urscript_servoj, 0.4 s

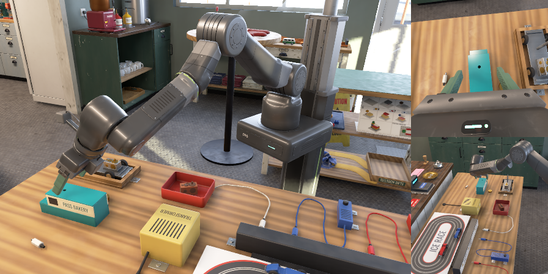R joints -9 71 41 -37 60 86, 843 -46 102, 28 -48 -83, -87 -50 0, 76. Torso joints 487. Base. Camera 1031 675 547, -59 -68 -43, -76 65 2
servoj([-0.1568, 1.2380, 0.7177, -0.6421, 1.0517, 1.4975])
rq_move(79)
set_torso([0.487])
set_base([0.000, 0.000, 0.0000])

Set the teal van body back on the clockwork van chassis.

servoj([-0.1563, 1.2669, 0.7270, -0.6551, 1.0171, 1.5158])
set_base([0.000, 0.000, -0.0001])
